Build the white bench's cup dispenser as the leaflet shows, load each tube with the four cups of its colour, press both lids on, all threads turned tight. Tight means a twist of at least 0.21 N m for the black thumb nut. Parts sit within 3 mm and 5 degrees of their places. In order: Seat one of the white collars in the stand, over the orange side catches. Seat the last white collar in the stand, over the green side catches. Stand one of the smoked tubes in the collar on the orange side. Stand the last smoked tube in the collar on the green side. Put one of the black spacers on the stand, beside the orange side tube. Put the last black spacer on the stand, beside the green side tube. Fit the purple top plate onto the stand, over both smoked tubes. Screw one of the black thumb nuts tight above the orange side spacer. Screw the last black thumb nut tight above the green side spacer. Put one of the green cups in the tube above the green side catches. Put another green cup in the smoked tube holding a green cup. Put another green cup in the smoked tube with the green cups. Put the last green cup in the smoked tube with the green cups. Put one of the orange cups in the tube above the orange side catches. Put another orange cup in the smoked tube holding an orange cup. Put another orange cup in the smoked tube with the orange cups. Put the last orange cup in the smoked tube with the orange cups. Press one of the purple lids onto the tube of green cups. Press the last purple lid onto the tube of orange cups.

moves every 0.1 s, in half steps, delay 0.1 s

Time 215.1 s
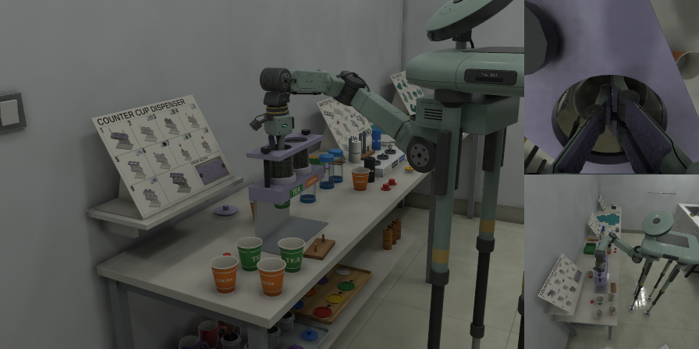C517 R511605629502600502457498590000e571561692

R503506503509500495500
R502506505506500496500
R503504503503500497500
hold
R499492497497500503500
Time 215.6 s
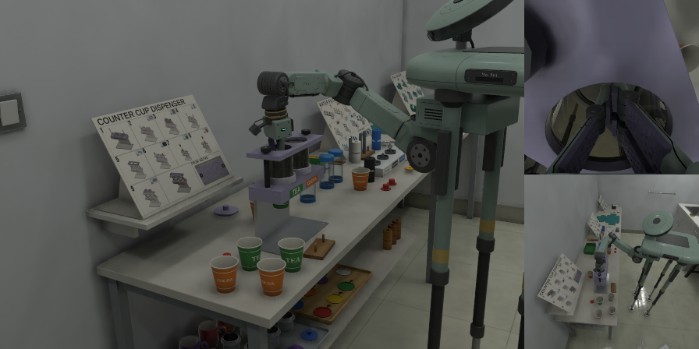C517 R512607630505599508456495590000e569560690

R497482497491500507500
R495462496488500508500
R496446494488500508500
R498432495
R499430497
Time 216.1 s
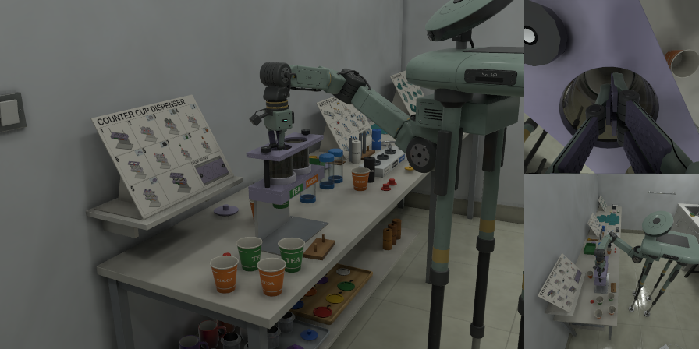C517 R511600629500600501457499590000e572559692

R498442499
R498462499500500500540
R500480500498500504540
R500492500496500509540
R500494500492500514540e507524525
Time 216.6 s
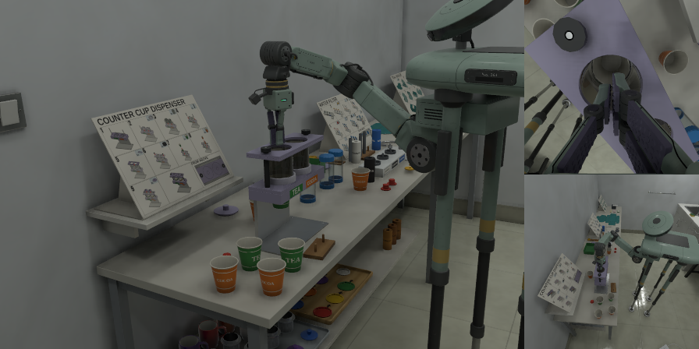C517 R511587629499600500457500590005e573554689

R500494500490500520540e505540535
R500494500487500525540
R500492500487500527540
R500490500487500525540
R500494500490500520536
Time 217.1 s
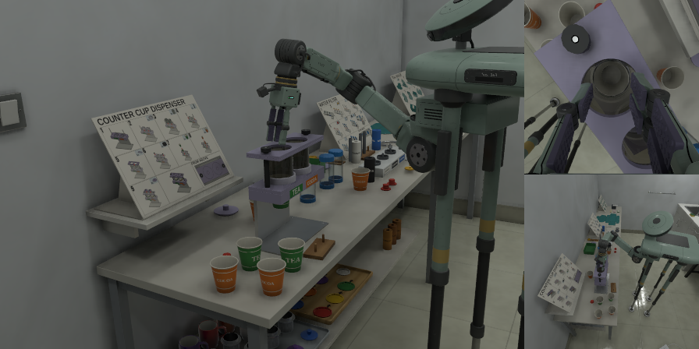C517 R511585628480597491457500590048e577561697

R500496500493500512500
R500498500496500509500
R500498500
R500500500
hold
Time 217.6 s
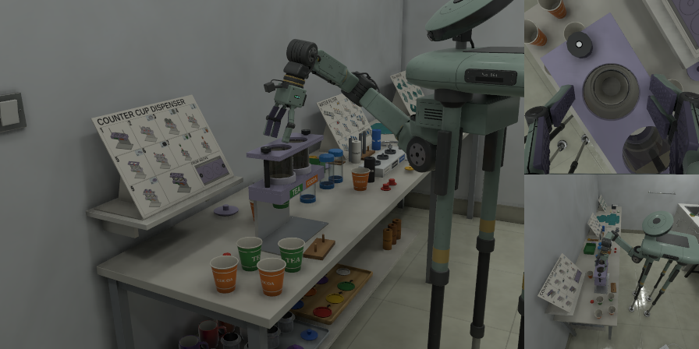C517 R511584628469594485457500590084e582564702

hold
R500494500
R500490500
R500492500
R500496500
hold
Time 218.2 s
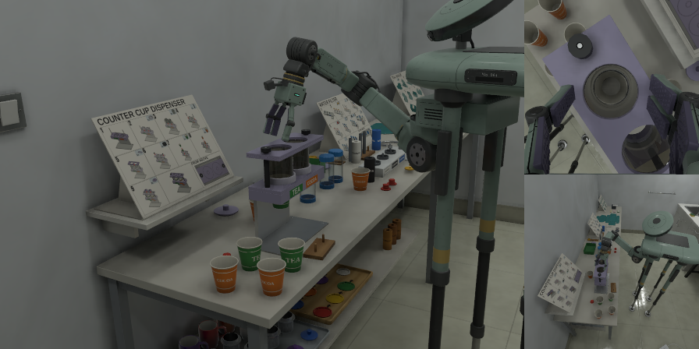C517 R511582629469594485457500590084e581563701

hold
B499500501
B493500505
B481501513
B466501522
B453501531
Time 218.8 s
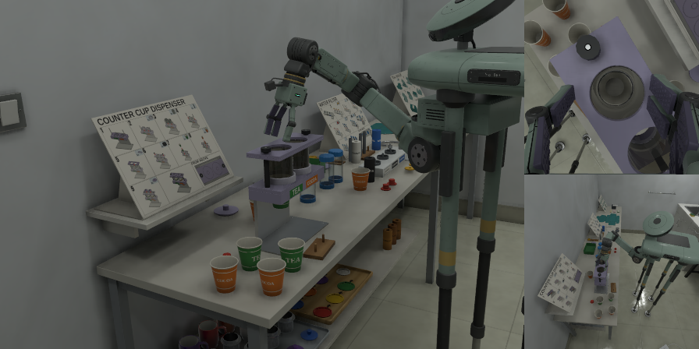C517 R512583624469594484455500589084e582563697

B444501537
B439501541
B437501543
B437501543
B443501538
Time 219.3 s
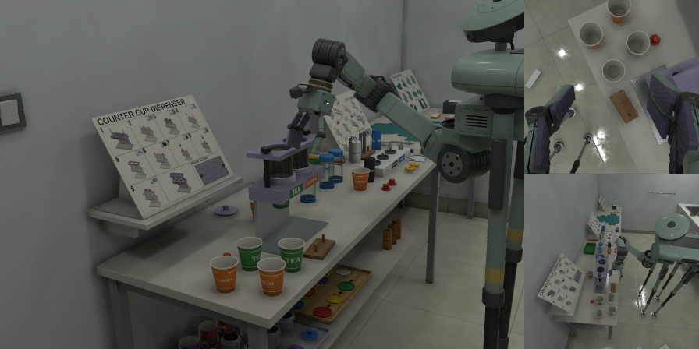C517 R529582582471594481444500583084e588563665

B452501533
B463501526
B476501517
B490501507
hold
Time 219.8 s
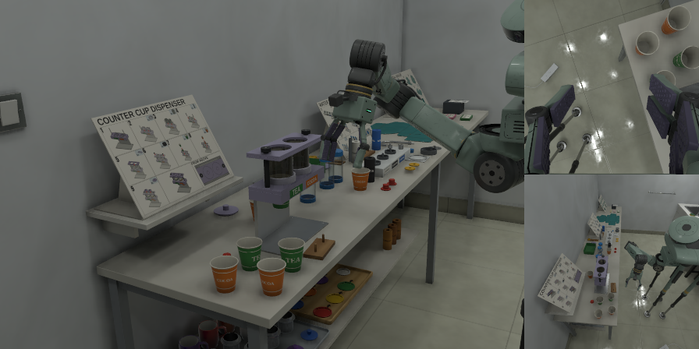C517 R547582550473594478435499576084e597563639

hold
hold
hold
hold
hold
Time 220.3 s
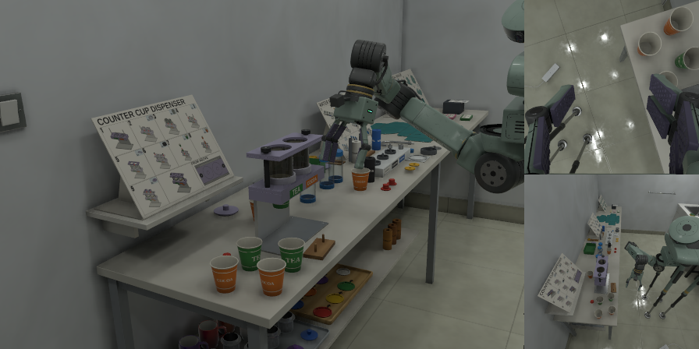C517 R547582550474594478435500576084e596563639

R491516511501504498506
R481534525501508498500
R471556538501510498500
R468568547501508498500
R463578552501508498500
